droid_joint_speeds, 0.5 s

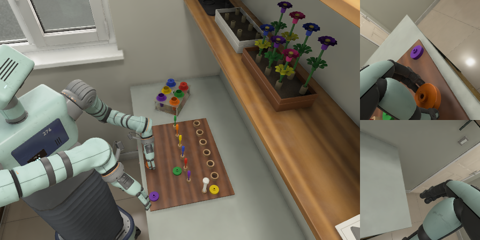R joints 126 34 -99 95 -115 80 -114, 481 38 363, 0 0 -100, 100 0 0, 81, tips 13 -10 103, 18 89 104, 3 90 105. L joints -16 24 12 129 79 -97 -4, 297 304 49, 0 1 -100, -79 61 0, 39, tips 13 -14 104, 18 -67 105, 3 -66 106. Torso joints 339. Base. Camera 782 -175 1096, -37 57 -74, 83 55 1

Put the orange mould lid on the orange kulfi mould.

[0.00, 0.00, 0.00, 0.00, 0.00, 0.00, 0.00, 0.00, 0.000, 0.000, 0.000, 0.000, 0.000, 0.000, 0.000, 0.000, 0.000, -0.26, 0.16, 0.62, 0.07, 0.23, 0.02, 0.34, 0.70, -0.001, -0.012, -0.001, 0.000, 0.008, -0.002, -0.001, 0.007, -0.001, 0.000, 0.000, 0.000, 0.000]
